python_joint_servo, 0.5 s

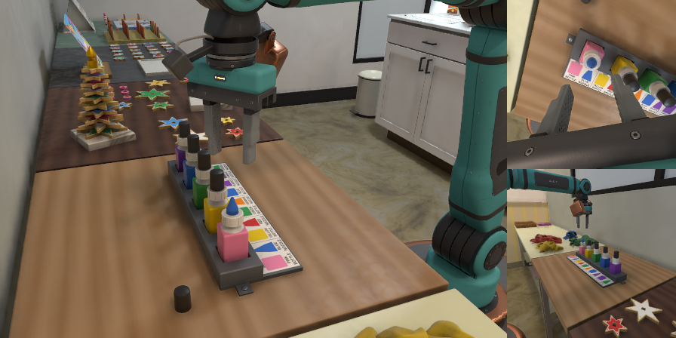R joints -23 7 84 0 88 152, 676 267 209, 0 0 -100, 79 -62 0, 47. Base. Camera 717 821 454, -11 -89 -44, -99 12 2
arm.servo_j([-0.410, 0.125, 1.470, 0.000, 1.544, 2.645])
arm.gripper.move(0.047)
base.move(0.000, 0.000, 0.000)

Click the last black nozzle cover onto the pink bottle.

arm.servo_j([-0.445, 0.237, 1.403, -0.003, 1.499, 2.292])
arm.gripper.move(0.042)
